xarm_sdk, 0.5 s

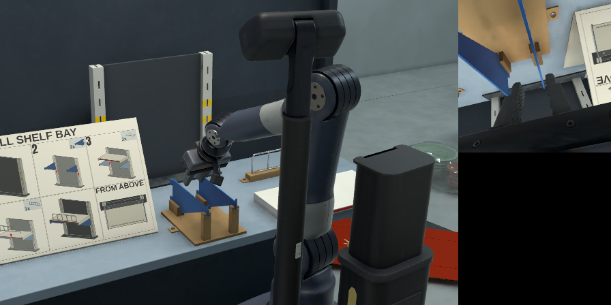R 452 35 138, 60 -3 -80, 4 100 0, 32. Camera -985 972 923, 75 -54 -38, -58 -81 2
arm.set_servo_cartesian([452.4, 35.5, 137.7, -179.9, 37.2, 177.7])
arm.set_gripper_position(246)

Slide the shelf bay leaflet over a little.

arm.set_servo_cartesian([489.9, 55.0, 130.6, -179.7, 38.1, 198.2])
arm.set_gripper_position(143)
